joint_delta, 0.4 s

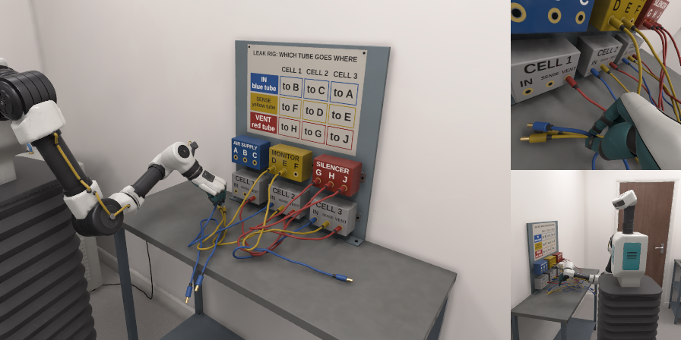R joints 6 17 100 -17 -84 83, 456 -414 75, 27 5 -96, 22 -98 1, 0, tips 15 39 125, 16 54 126, 7 45 63, -10 43 56, -22 42 51. Torso joints 443. Base. Camera -557 -994 636, 86 37 -36, 40 -91 1

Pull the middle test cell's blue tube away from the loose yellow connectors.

R501501497501502501500t502525490i505475489m500500500r500500500l500500500 B500500500
